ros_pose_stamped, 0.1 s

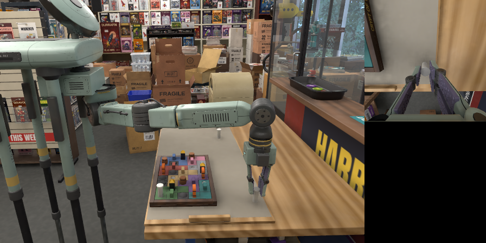R 791 -397 62, 0 0 -100, 100 -1 0, 19. Base. Camera 565 -1132 550, 0 94 -34, 100 -1 -2
pose: {position: {x: 0.7905, y: -0.3973, z: 0.0619}, orientation: {x: 0.710, y: 0.704, z: 0.002, w: 0.001}}
gripper: {position: 0.0192}
base: {forward: 0.0000, left: 0.0000, turn_left: 0.000}

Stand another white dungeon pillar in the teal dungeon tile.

pose: {position: {x: 0.7795, y: -0.3904, z: 0.0859}, orientation: {x: 0.711, y: 0.704, z: 0.002, w: 0.002}}
gripper: {position: 0.0103}
